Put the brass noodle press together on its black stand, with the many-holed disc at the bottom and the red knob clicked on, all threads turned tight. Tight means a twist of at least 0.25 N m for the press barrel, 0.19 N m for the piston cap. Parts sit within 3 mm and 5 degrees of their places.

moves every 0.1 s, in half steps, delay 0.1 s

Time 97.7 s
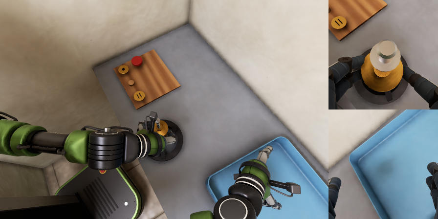C565 R567635261567574512495521402126t500425646i512574647m488574647e446601211 L488642297515582556596502470050t500533644i512466646m488466646e376600283

L494502501500522500500
L492502503500548500500
L490504503500572502500
L487504504500590500500
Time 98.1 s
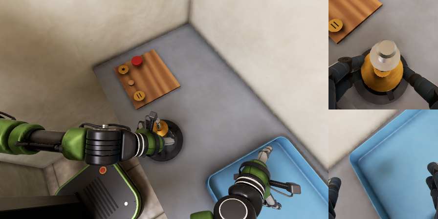C565 R567635261567574512495521402126t500425646i512574647m488574647e446601211 L488642297524582552589502455050t500533644i512466646m488466646e371601285

L487504506498598500500
L489502509498606500500
L489502509500612500500
L491502509500618500500
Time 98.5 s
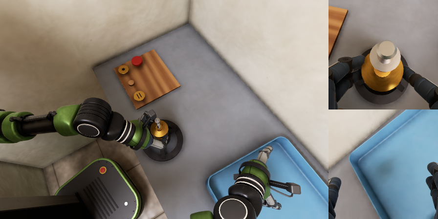C565 R567635261567574512495521402126t500425646i512574647m488574647e446601211 L487642297546582534556503417050t500533644i512466646m488466646e365602287

L493502509498620500500t500456480i500539486m500538486
L495500509498620500500
L497500510498618500500
L497500510500608500500
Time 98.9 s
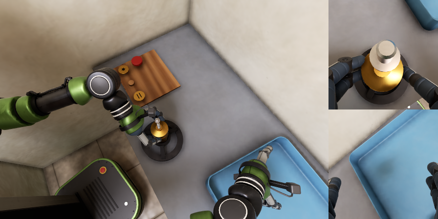C565 R567635261567574512495521402126t500425646i512574647m488574647e446601211 L487642298557581491481502402050t500533644i512466646m488466646e378599295

L497498508500592502500
L497498506500562502500
hold
hold
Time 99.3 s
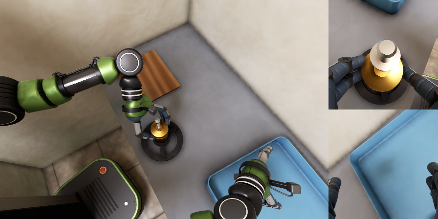C565 R567635261567574512495521402126t500425646i512574647m488574647e446601211 L487642299547582465438502422050t500533644i512466646m488466646e390593301

L494498499500502500500
hold
L496500499t500463486i500533489m500532489
Lt500485497i500513498m500513498
L496500499500498500500t500501500i500499500m500499500
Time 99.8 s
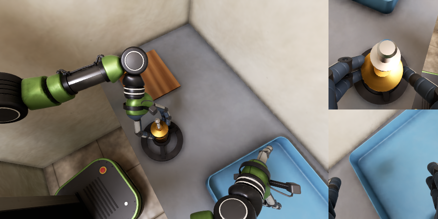C565 R567635261567574512495521402126t500425646i512574647m488574647e446601211 L487642299545582463435502424051t500533644i512466646m488466646e392592302

L494500499500486500500t500502500i500498500m500498500
L494500497502470498500t500503500i500498500m500497500
L495500495504440497500i500498500
L495498491505412495500
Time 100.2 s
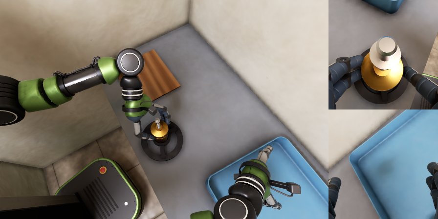C565 R567635261567574512495521402126t500425646i512574647m488574647e446601211 L487642299550582472447503415058t500537644i512462646m488462646e386595299

L495498489505388495500
L495496489503376492500t500501500
L497496490504374488500
L499496492504376486500t500502501
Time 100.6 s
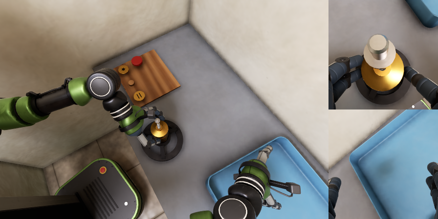C565 R567635261567574512495521402126t500425646i512574647m488574647e446601211 L486643298558581508505507400059t500538644i512462646m488462646e371601292

L503496492504384486500
L505494493502394486500
L505494491502404486500
L505494493500408486500
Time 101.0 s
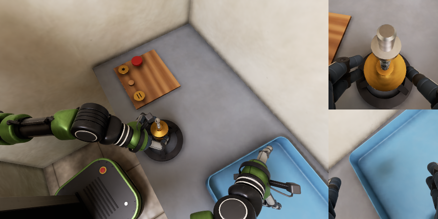C565 R567635261567574512495521402126t500425646i512574647m488574647e446600211 L487642298543577546567506426061t500540645i512462646m488462646e363602286

L505496495502414486500
L503494496502438488500
L500496498501466492500
hold
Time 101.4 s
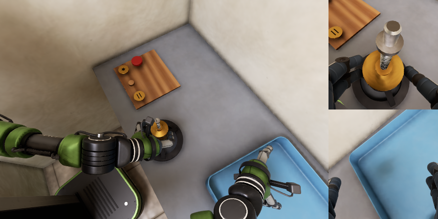C565 R567635261567574512495521402126t500425646i512574647m488574647e446601211 L487642297524574562593501464061t500540645i512462646m488462646e372601283

hold
hold
hold
hold
